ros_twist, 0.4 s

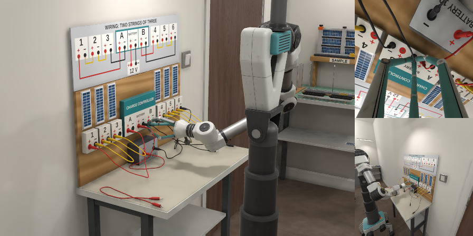R 622 -216 966, 100 0 -4, 0 100 0, 3, tips 0 -7 199, 7 5 199, -6 4 199. Base. Camera -625 1631 1631, 49 -83 -27, -86 -51 0

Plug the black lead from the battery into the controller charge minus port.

twist: {linear: {x: 0.018, y: -0.002, z: 0.002}, angular: {x: 0.00, y: 0.00, z: 0.00}}
gripper: {position: 0.000}
thumb: {thumb_x: 0.000, thumb_y: 0.000, thumb_z: 0.000}
index: {index_x: 0.000, index_y: 0.000, index_z: 0.000}
middle: {middle_x: 0.000, middle_y: 0.000, middle_z: 0.000}
cmd_vel: {linear: {x: -0.001, y: 0.000}, angular: {z: -0.002}}
